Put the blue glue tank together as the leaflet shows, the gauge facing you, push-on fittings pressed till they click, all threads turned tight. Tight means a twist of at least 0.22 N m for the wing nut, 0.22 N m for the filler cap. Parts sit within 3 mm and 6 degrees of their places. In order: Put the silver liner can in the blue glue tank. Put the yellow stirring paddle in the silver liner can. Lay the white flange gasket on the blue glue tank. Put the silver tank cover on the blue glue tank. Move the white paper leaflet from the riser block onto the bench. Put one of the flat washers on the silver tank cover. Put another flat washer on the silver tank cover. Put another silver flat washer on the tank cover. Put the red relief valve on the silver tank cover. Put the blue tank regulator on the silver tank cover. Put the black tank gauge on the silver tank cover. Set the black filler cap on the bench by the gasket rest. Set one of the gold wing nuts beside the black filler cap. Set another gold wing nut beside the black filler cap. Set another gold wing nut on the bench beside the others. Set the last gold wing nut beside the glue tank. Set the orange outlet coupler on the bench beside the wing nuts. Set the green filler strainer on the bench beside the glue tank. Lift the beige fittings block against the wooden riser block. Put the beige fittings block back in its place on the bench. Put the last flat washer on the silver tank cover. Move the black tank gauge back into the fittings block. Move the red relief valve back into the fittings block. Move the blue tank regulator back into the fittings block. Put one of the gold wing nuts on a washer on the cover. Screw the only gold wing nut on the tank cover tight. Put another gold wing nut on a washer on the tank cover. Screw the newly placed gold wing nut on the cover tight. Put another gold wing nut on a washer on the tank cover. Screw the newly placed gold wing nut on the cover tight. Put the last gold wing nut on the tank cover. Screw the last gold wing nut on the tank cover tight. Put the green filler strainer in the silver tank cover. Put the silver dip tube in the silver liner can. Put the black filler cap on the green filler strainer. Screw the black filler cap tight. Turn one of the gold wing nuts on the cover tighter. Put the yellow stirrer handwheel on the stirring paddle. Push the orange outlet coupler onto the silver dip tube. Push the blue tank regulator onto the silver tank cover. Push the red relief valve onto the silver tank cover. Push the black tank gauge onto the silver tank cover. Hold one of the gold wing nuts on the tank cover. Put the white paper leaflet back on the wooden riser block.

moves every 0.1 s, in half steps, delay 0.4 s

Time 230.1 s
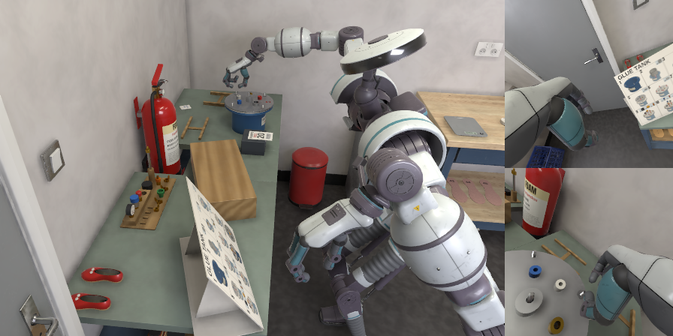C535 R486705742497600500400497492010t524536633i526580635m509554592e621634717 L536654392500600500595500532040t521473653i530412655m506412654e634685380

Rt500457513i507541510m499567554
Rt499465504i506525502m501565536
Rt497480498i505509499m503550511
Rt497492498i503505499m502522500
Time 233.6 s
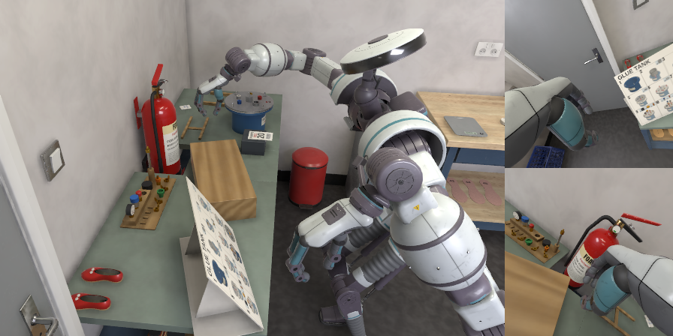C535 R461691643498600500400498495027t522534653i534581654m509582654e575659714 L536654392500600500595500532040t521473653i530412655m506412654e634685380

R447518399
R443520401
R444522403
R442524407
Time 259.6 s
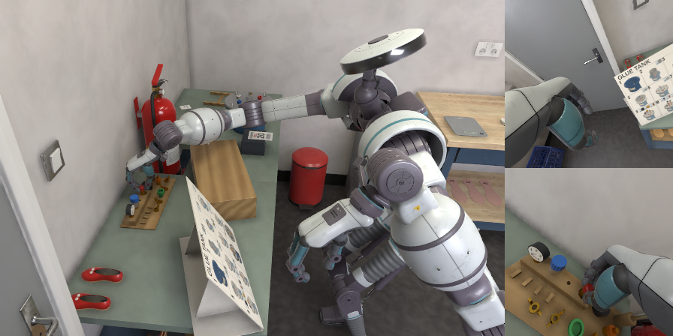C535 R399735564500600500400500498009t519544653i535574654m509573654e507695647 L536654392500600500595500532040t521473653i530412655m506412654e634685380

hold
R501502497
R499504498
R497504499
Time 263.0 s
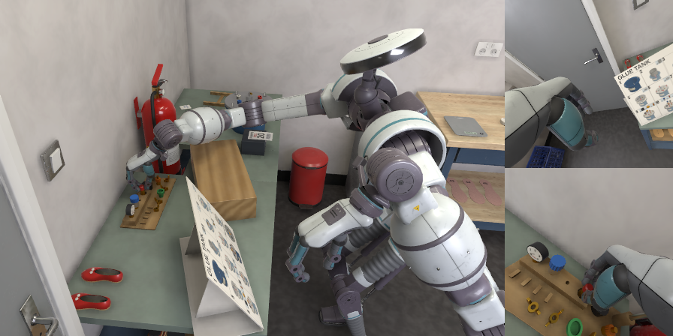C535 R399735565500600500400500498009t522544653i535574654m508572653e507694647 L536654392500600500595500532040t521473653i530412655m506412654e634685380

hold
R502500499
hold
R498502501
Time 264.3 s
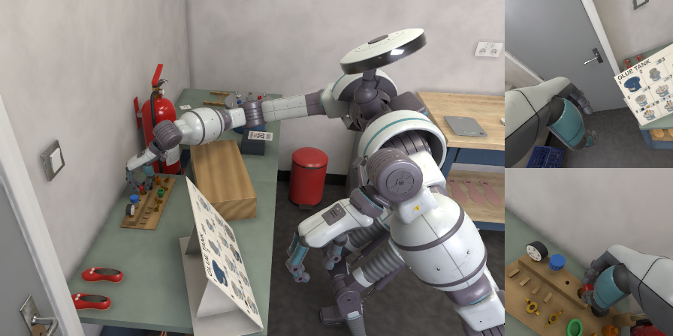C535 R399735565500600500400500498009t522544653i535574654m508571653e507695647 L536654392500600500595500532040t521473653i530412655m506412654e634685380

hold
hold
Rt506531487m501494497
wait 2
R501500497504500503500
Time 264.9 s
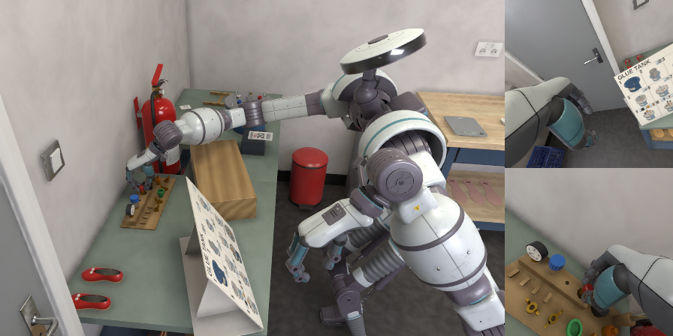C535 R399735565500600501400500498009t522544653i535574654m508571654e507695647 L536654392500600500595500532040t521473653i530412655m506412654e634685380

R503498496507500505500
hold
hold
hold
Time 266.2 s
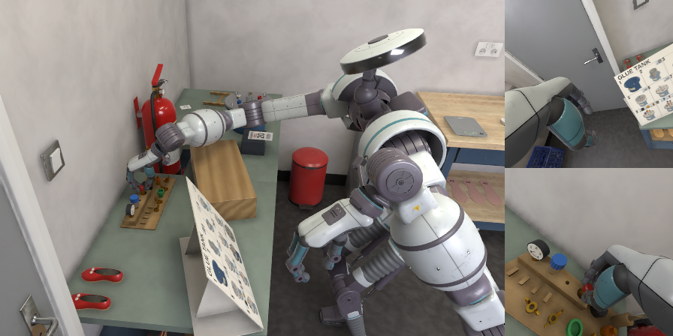C535 R399735565495600506400495498010t522544653i535574654m509572654e507695647 L536654392500600500595500532040t521473653i530412655m506412654e634685380

R501498497505500504500
R503498496508500507500
hold
hold
R500500500
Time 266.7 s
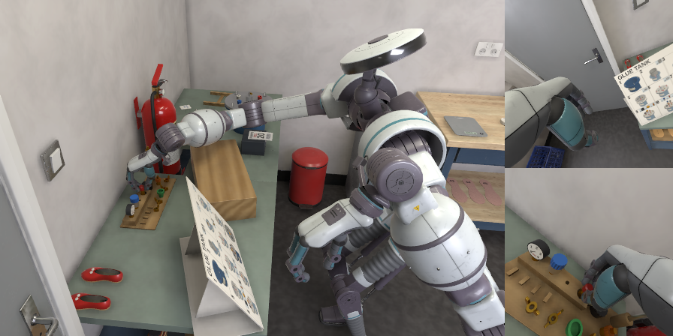C535 R399735565495600506400495498010t522544653i535574654m509572654e507695647 L536654392500600500595500532040t521473653i530412655m506412654e634685380

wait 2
R501500497504500503500
R503498496507500505500
R503498496506500506500e497494499
hold
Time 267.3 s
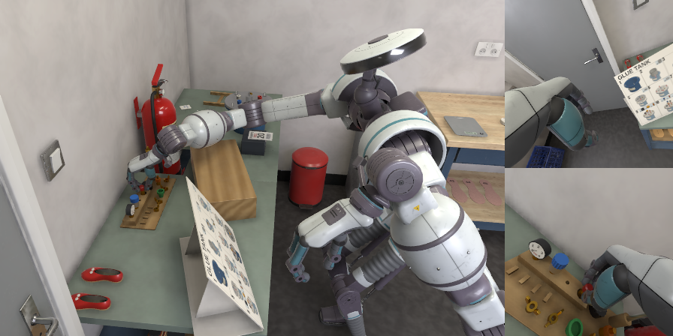C535 R400735564492599510400492498010t522544653i535574654m509572654e507695647 L536654392500600500595500532040t521473653i530412655m506412654e634685380

hold
hold
R503500496507500505500
R504500495512500509500
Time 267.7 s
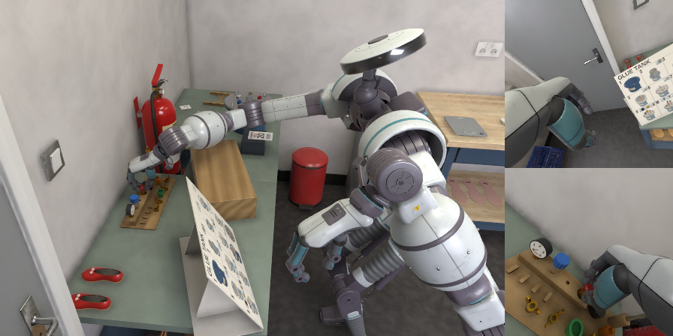C535 R400734564489599513401490497010t522544653i535574654m509572654e507694646 L536654392500600500595500532040t521473653i530412655m506412654e634685380

R504500495
hold
hold
hold
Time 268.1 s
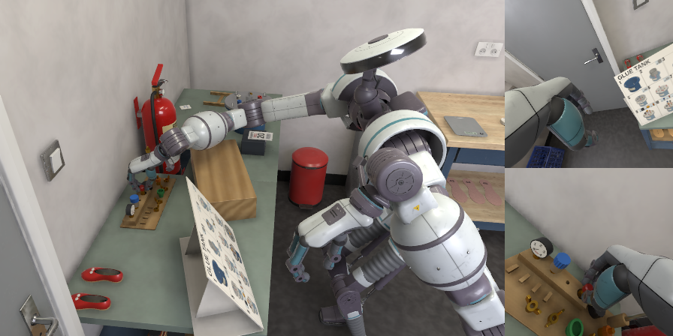C535 R400734564487598516401487497010t522544653i535574654m509572654e507694646 L536654392500600500595500532040t521473653i530412655m506412654e634685380

R498500501
hold
R498500501
hold
hold
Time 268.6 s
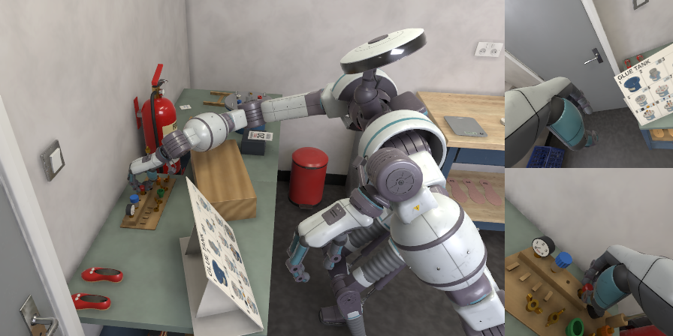C535 R400734564485597518401485497010t522544653i535574654m509572654e507694646 L536654392500600500595500532040t521473653i530412655m506412654e634685380

hold
hold
R503500496508500507500
R505502493514500513500
R505502493513500511500
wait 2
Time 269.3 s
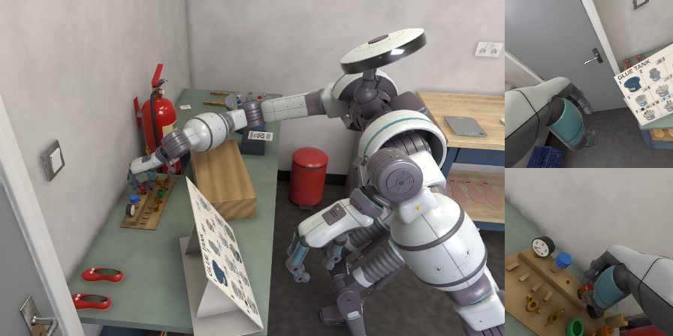C535 R400734564485597518401486497010t522544653i535574654m509572654e507694646 L536654392500600500595500532040t521473653i530412655m506412654e634685380

hold
hold
hold
R504500495508500507500
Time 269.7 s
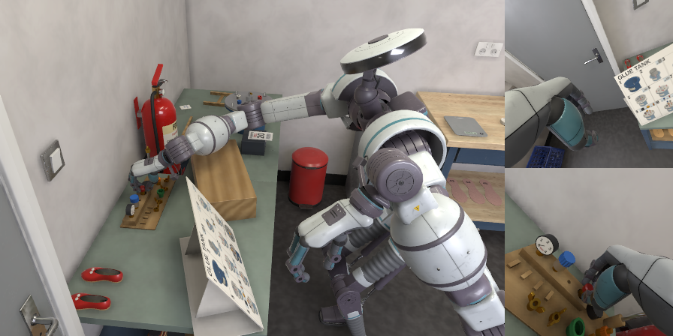C535 R401734563479595525402480496010t522544653i535574654m509572654e506695645 L536654392500600500595500532040t521473653i530412655m506412654e634685380

R509502491517500514500
R507502492514500513500
R503502496
R500500500
hold
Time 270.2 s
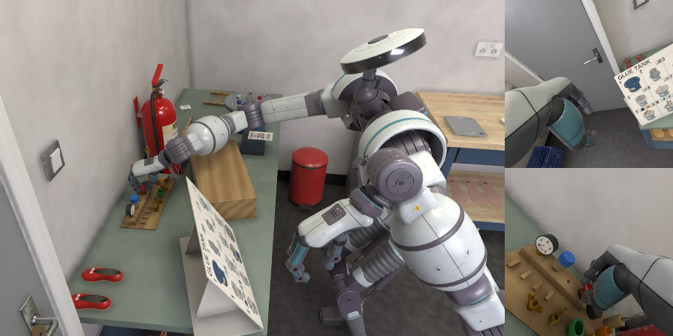C535 R401734563479594525402480496010t522544653i535574654m509572654e506695645 L536654392500600500595500532040t521473653i530412655m506412654e634685380

hold
hold
R496494505491500491500e498490508
R491488509481500483500
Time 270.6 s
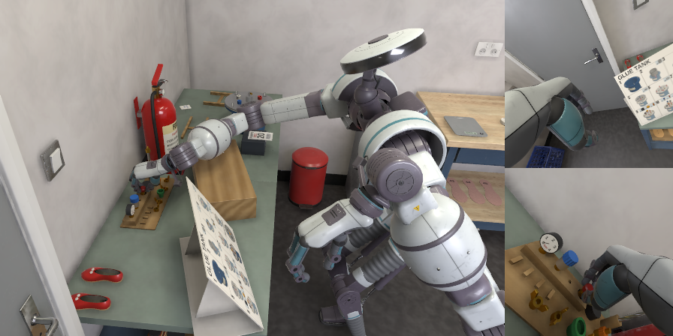C535 R402734562473591532404473494010t522544653i535575654m509572654e506695644 L536654392500600500595500532040t521473653i530412655m506412654e634685380

R488480516475500480500
R489482513475500480500
R489482513475500480500
R490482510476500481500
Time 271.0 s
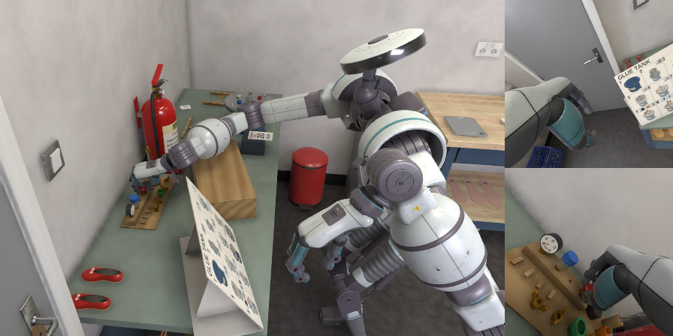C535 R402735562475592530403475494010t522544653i535575654m509572654e506695644 L536654392500600500595500532040t521473653i530412655m506412654e634685380

R489482513476500481500
R489484513479500482500
R492490511485500490500
R497496504494500497500
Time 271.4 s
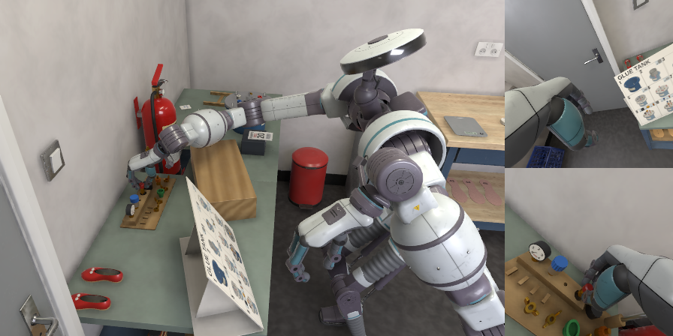C535 R400731564490599512400491497010t522544653i535575654m509572654e506693646 L536654392500600500595500532040t521473653i530412655m506412654e634685380

hold
hold
hold
hold
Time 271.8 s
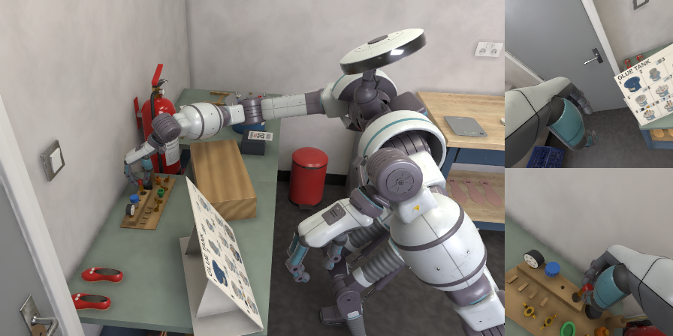C535 R398728566500600500400500498010t522544653i535575654m509572654e506692648 L536654392500600500595500532040t521473653i530412655m506412654e634685380

R505512497502500504500
R509526495502500508500e509510509
R509532495
R504526500
R502516499
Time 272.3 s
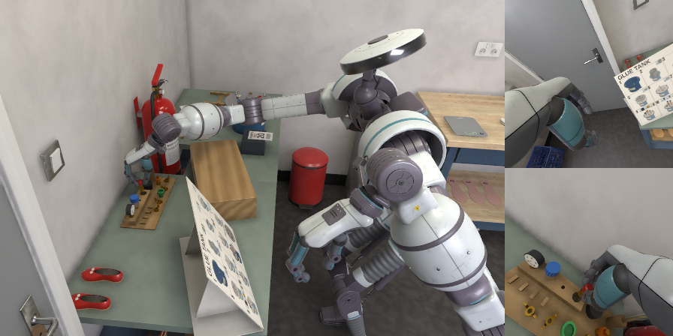C535 R399728566500600499400500498010t522544653i535575654m509572654e506692648 L536654392500600500595500532040t521473653i530412655m506412654e634685380

hold
hold
R500498500
hold
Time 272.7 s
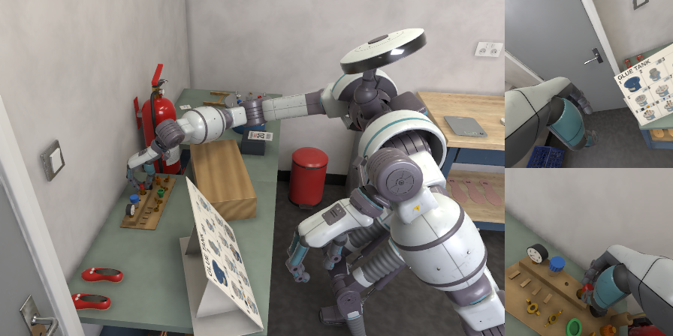C535 R400734565497600500400497498010t522544653i535575654m509572654e508694649 L536654392500600500595500532040t521473653i530412655m506412654e634685380

hold
R498502501
hold
R500502500
R500502500
R500504500
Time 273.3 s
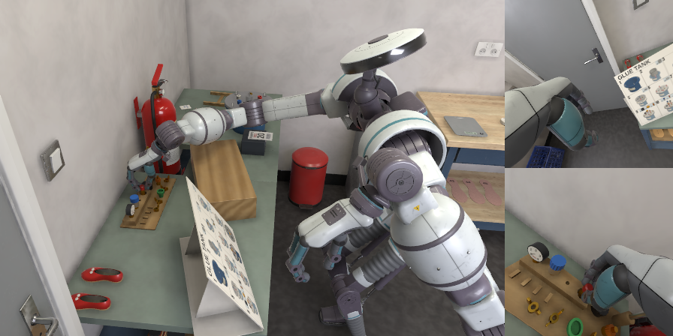C535 R400734565497600500400497498010t522544653i535575654m509572654e508695649 L536654392500600500595500532040t521473653i530412655m506412654e634685380

hold
hold
hold
hold
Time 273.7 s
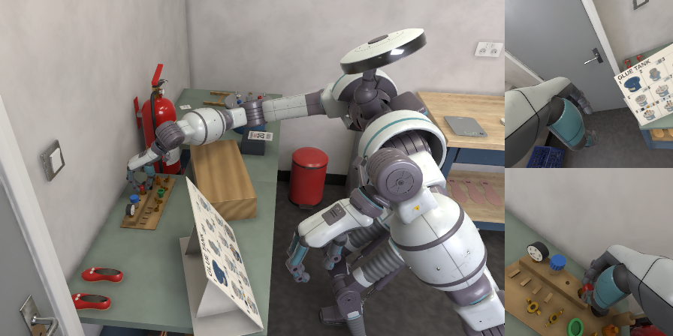C535 R400735565497600500400497498010t522544653i535575654m509572654e508695649 L536654392500600500595500532040t521473653i530412655m506412654e634685380

R502500499
hold
R502502499497500499500
R503500501495500498500
R502500499493500499500
R502500499495500498500
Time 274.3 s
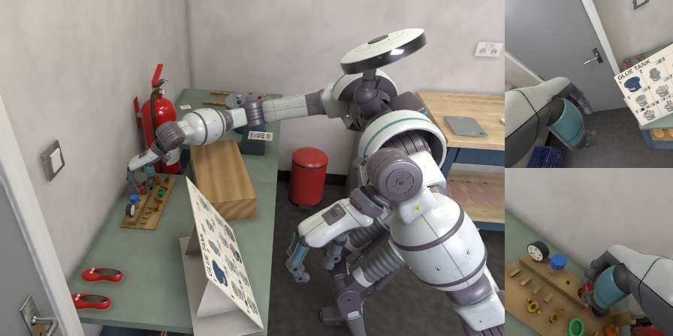C535 R400735565497600500400497498010t522544653i535575654m509572654e508695649 L536654392500600500595500532040t521473653i530412655m506412654e634685380

R501502497
hold
hold
hold
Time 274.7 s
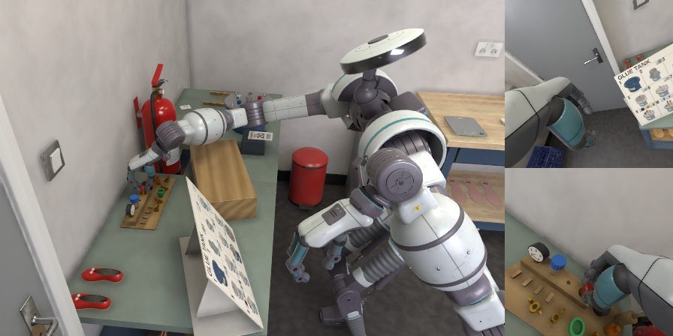C535 R400735565497600497400497498010t522544653i535575654m509572653e509696649 L536654392500600500595500532040t521473653i530412655m506412654e634685380

hold
R501500497
hold
R501500497
hold
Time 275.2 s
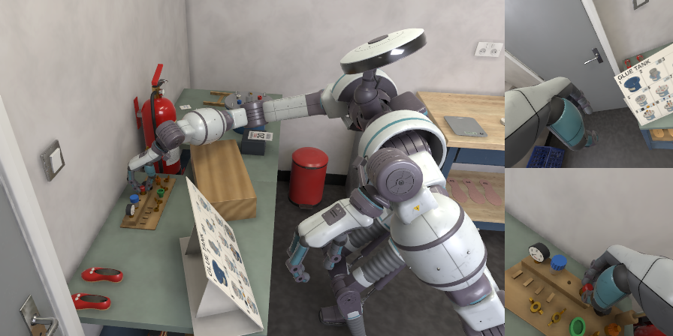C535 R400735565498600496400498498009t522544653i535574654m509572653e509696649 L536654392500600500595500532040t521473653i530412655m506412654e634685380

hold
hold
hold
R501498497
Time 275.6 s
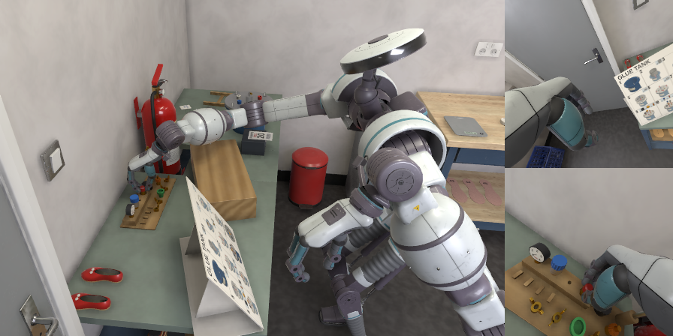C535 R400735564498600497400498498009t522544653i535574654m509572653e509696649 L536654392500600500595500532040t521473653i530412655m506412654e634685380

hold
R499496498
hold
R499496498499500503500
R499498498
R497498499500500504500
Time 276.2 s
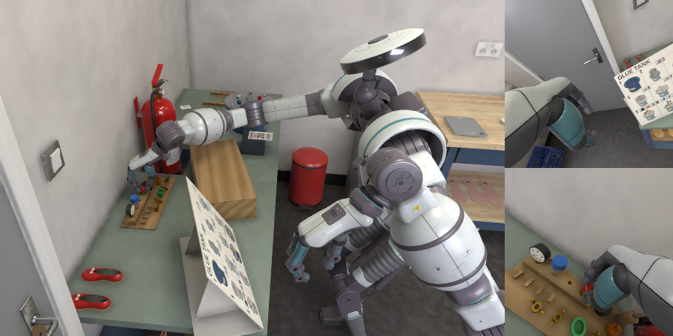C535 R400735564498600497400498498009t522544653i535574654m509572653e509696649 L536654392500600500595500532040t521473653i530412655m506412654e634685380

R496498500500500504500
R496500502501500506500
hold
R499502503502500504500
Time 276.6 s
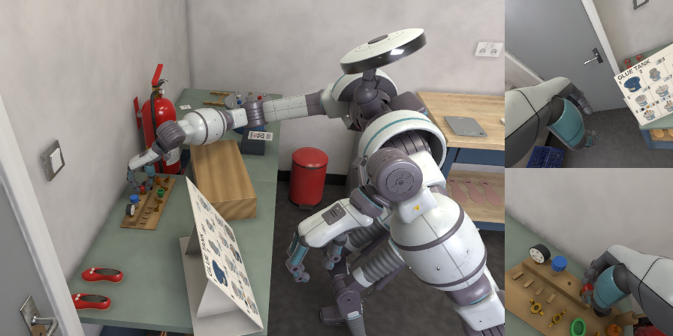C535 R400735564497600497400497498009t522544653i535574654m509572653e509696649 L536654392500600500595500532040t521473653i530412655m506412654e634685380

R497500504504500503500
R497500504505500502500
R499498503505500502500
R501500502505500502500
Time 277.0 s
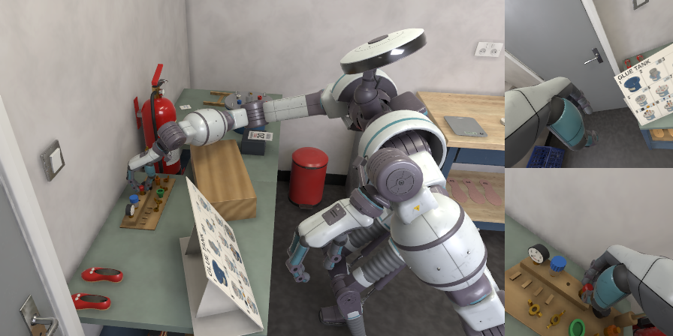C535 R399735564494600497400494498009t522544653i535574654m509572653e509696650 L536654392500600500595500532040t521473653i530412655m506412654e634685380

R500500504504500500500
R500500504504502498500
R501500502504502498500
R500502500504500500500
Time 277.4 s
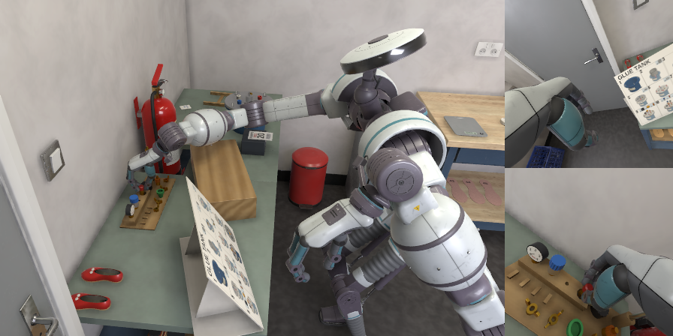C535 R399735565492600501400492498010t522544653i535575654m509572653e509696649 L536654392500600500595500532040t521473653i530412655m506412654e634685380

R500504500
R501504502
R501504502
hold
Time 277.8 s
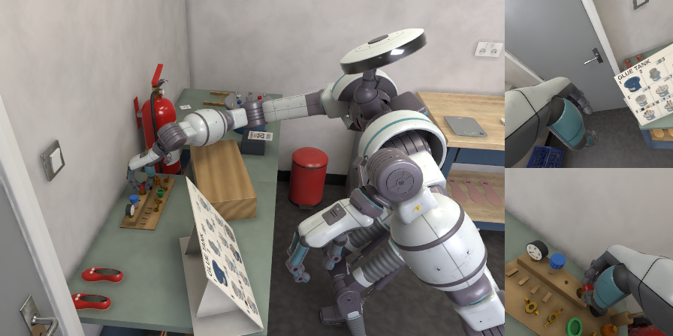C535 R400735565493600503400493498010t522544653i535575654m509572653e509696649 L536654392500600500595500532040t521473653i530412655m506412654e634685380

hold
hold
R499506503
hold
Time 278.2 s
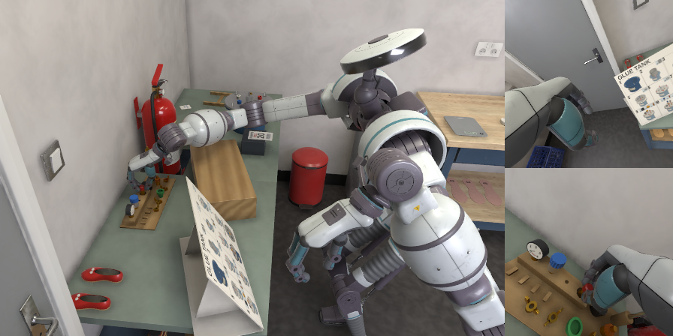C535 R400735565493600504400493498010t522544653i535575654m509572653e508696649 L536654392500600500595500532040t521473653i530412655m506412654e634685380

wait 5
R500504500503500501500
R502500499504500503500
R504498498507500505500
R504496495508500507500
R503496496507500505500e496492500
hold
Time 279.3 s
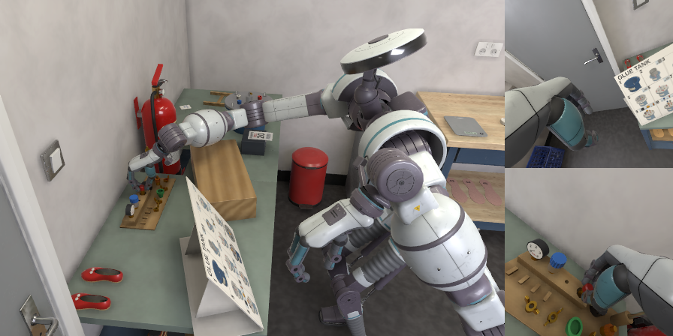C535 R400735565492600505400492498010t522544653i535575654m509572653e508696649 L536654392500600500595500532040t521473653i530412655m506412654e634685380

hold
hold
R496486502494500494500
R496474505488500491500
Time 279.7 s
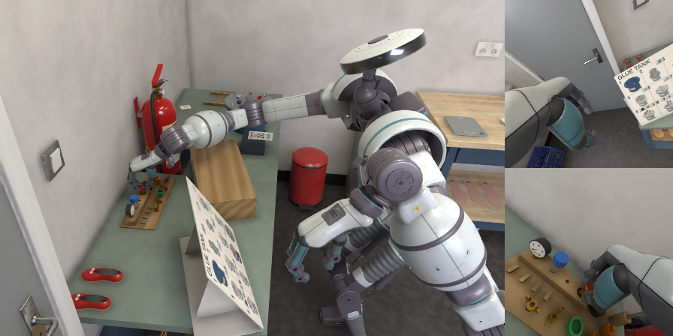C535 R400735565489599509401489497010t522544653i535575654m509572654e508695649 L536654392500600500595500532040t521473653i530412655m506412654e634685380

R493468508485500490500
R494474510488500491500
R494482506
R498492501
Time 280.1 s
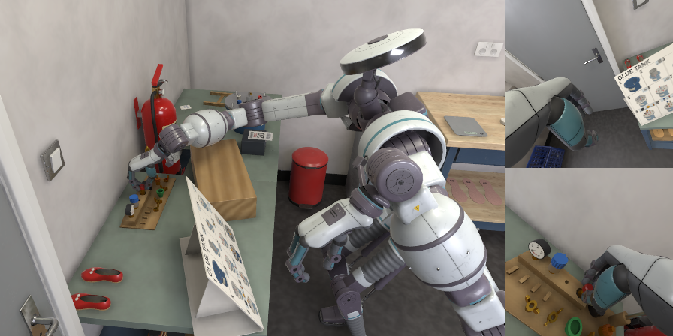C535 R400733565491599507400491497010t522544653i535575654m509572654e508695649 L536654392500600500595500532040t521473653i530412655m506412654e634685380

hold
hold
R503510496
R507518492
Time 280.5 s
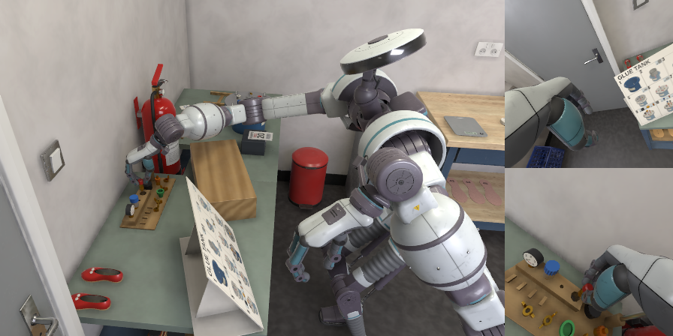C535 R399728566496600500400496498010t522544653i535575654m509572654e507692650 L536654392500600500595500532040t521473653i530412655m506412654e634685380

R506522490
R503518494
R503516496
R502516499
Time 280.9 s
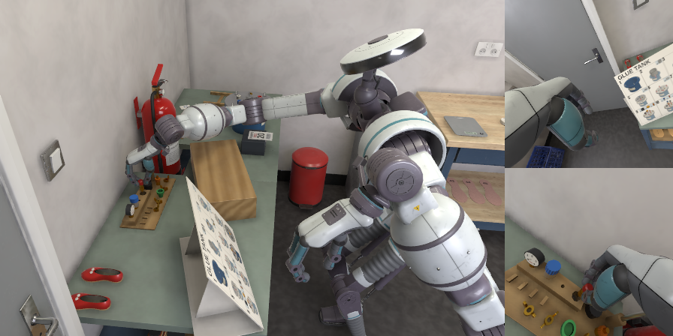C535 R399729566496600501400496498010t522544653i535575654m509572654e507693649 L536654392500600500595500532040t521473653i530412655m506412654e634685380

hold
R500504500
hold
hold
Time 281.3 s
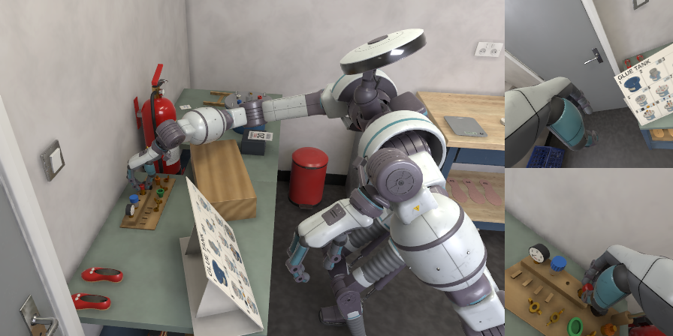C535 R400733564496600501400496498010t522544653i535575654m509572654e508695649 L536654392500600500595500532040t521473653i530412655m506412654e634685380

R497500504495500496500
R497500506492500493500
hold
R499500503496500497500
R500500500
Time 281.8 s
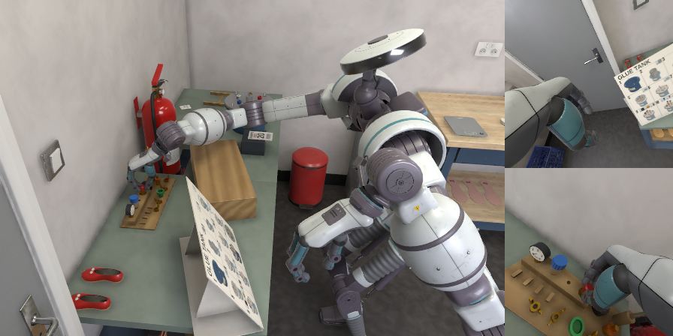C535 R400734564496600500400496498010t522544653i535575654m509572654e508696649 L536654392500600500595500532040t521473653i530412655m506412654e634685380

hold
hold
hold
hold
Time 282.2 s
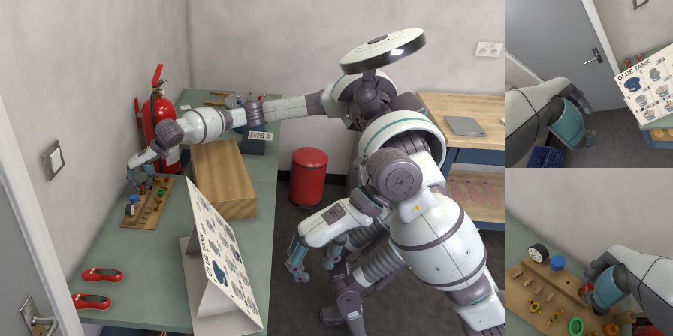C535 R400734565500600496400500498010t522544653i535575654m509572654e508696649 L536654392500600500595500532040t521473653i530412655m506412654e634685380

R500502500
R500504500
hold
R500502500
R500502500
Re498492501
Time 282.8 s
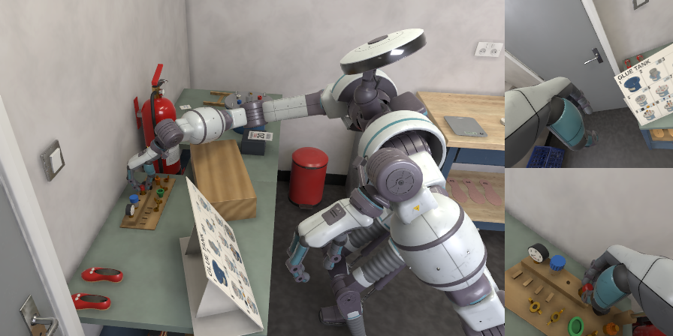C535 R400735565500600496400500498010t522544653i535575654m509572654e508696649 L536654392500600500595500532040t521473653i530412655m506412654e634685380

hold
hold
hold
R500500500
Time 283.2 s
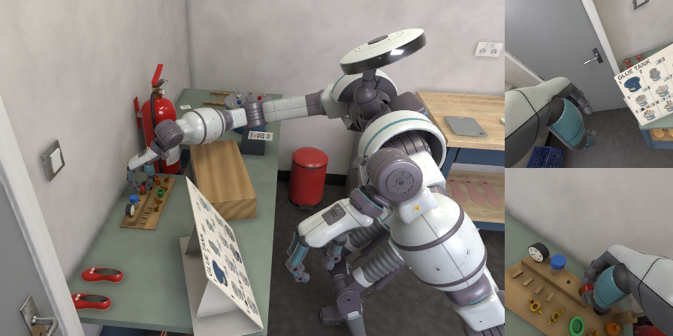C535 R400735565500600496400500498010t522544653i535575654m509572654e509696649 L536654392500600500595500532040t521473653i530412655m506412654e634685380

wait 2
R497500504494500494500
R494500506487500489500
R494500506488500491500
hold
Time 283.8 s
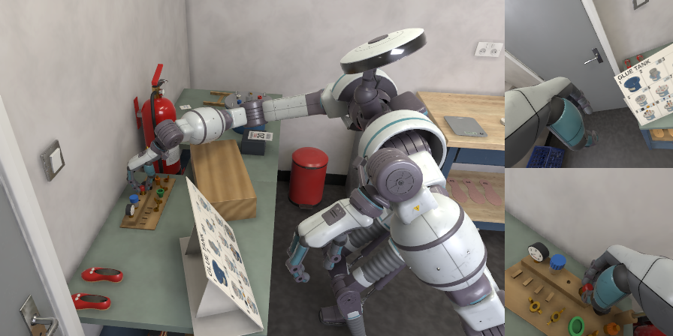C535 R400735565500600496400500498010t522544653i535575654m509572653e508695649 L536654392500600500595500532040t521473653i530412655m506412654e634685380

hold
hold
hold
hold
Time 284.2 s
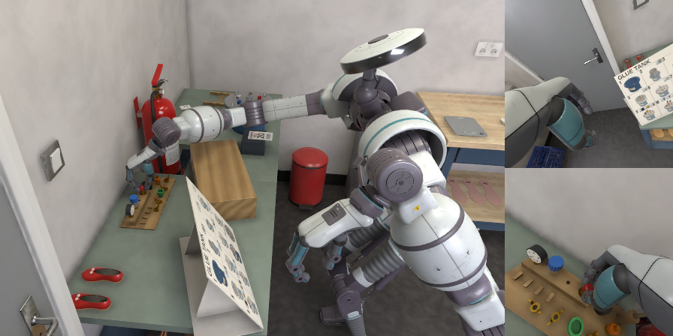C535 R399735565505599490400505498010t522544653i535575654m509572654e508695649 L536654392500600500595500532040t521473653i530412655m506412654e634685380

R500500500
hold
hold
R501500497
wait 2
R502500499
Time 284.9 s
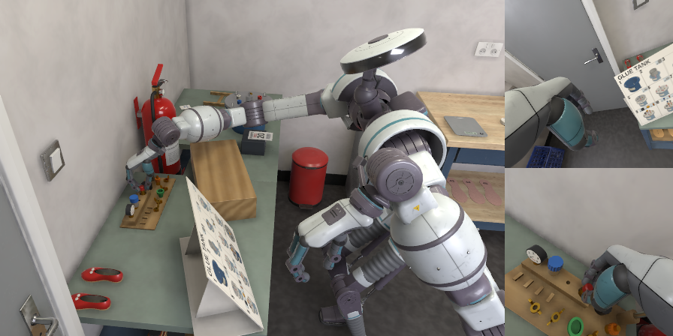C535 R399735565505599490400505498010t522544653i535575654m509572653e509695649 L536654392500600500595500532040t521473653i530412655m506412654e634685380

hold
hold
hold
hold
hold
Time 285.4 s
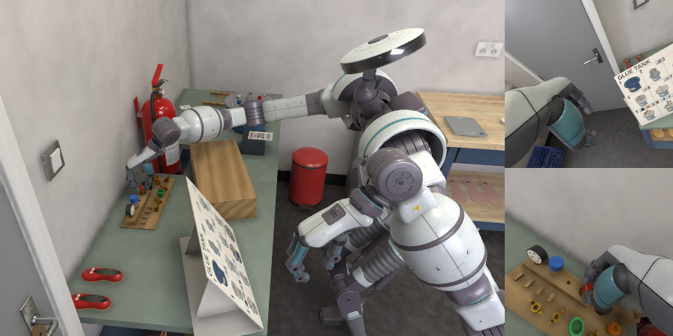C535 R400735565505599490400505498009t522544653i535575654m509572653e508695649 L536654392500600500595500532040t521473653i530412655m506412654e634685380

hold
hold
R500498500
hold
hold
R500500500
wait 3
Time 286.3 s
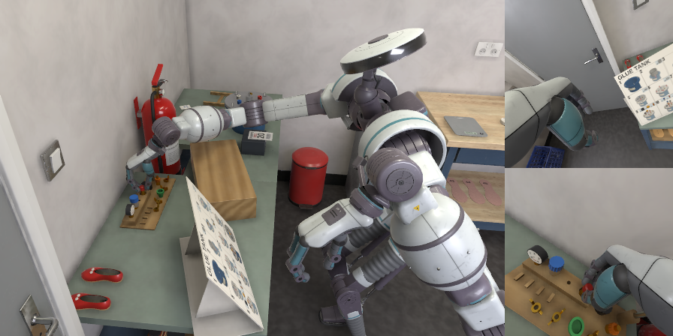C535 R400735565505599490400505498010t522544653i535575654m509572653e508695649 L536654392500600500595500532040t521473653i530412655m506412654e634685380

R500498500
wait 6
R500498500
hold
hold
hold
hold
hold
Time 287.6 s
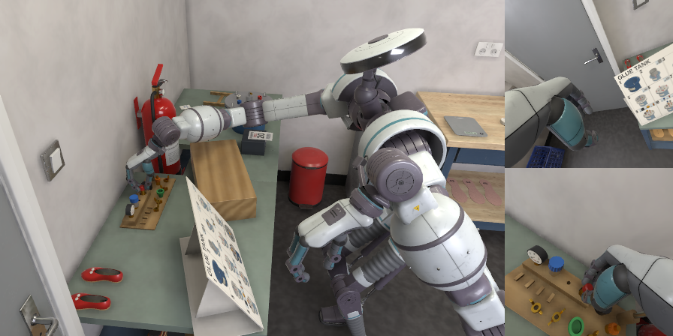C535 R400735565505599490400505498010t522544653i535575654m509572653e508695649 L536654392500600500595500532040t521473653i530412655m506412654e634685380

R498500501495500496500
R497500504492500493500
R497500504492500493500
R499500503495500496500
hold
R500500500
